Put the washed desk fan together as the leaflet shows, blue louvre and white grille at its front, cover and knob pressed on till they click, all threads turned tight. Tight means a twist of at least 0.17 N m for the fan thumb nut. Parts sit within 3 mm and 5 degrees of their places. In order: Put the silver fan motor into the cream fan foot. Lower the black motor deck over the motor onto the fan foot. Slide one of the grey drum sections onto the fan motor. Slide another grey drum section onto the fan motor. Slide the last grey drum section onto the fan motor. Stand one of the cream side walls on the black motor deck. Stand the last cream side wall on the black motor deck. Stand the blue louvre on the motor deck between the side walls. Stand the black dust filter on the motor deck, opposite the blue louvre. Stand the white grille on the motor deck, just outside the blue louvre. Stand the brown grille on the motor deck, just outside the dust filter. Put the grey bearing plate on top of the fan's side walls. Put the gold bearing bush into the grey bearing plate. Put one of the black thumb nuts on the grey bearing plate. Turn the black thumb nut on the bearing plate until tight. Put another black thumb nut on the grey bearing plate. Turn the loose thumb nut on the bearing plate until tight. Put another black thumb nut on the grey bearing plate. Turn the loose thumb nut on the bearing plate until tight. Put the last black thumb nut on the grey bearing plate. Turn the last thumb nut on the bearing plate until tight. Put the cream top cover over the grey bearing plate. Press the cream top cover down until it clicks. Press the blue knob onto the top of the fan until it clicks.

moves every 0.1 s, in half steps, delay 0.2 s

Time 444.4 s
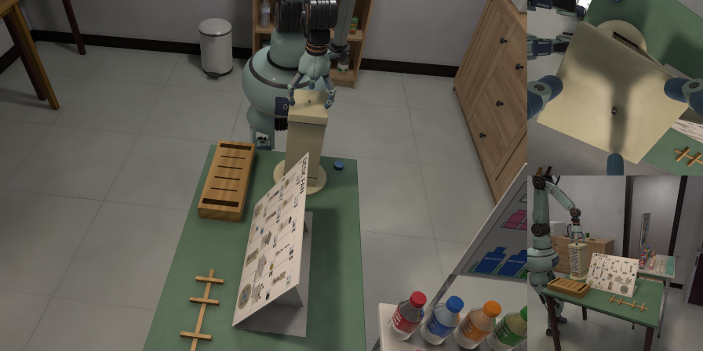C545 R538669506501600502487502401099t500441647i549528647m450529647e530552573

R500512500t500504500
R500510500i496498500m504498500
R500510500t500510500i486492499m514492500
R500512500t500518498i476486496m524487497
R501516502t500517498i476487496m525486497
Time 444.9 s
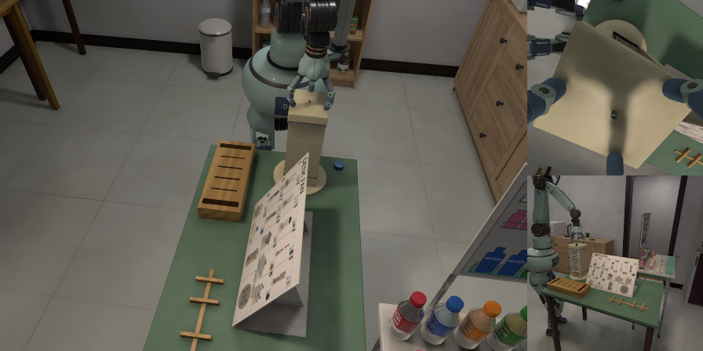C545 R538671506501600501487501401095t500444647i548527647m452527646e530553572

R501520502t500494500i508505501m497502501
R502522499t500487501i519511503m487507502
R502500499500500500500t500484501m480511502
Rt500484501i521512502m477514502
Rt500497500i516509500
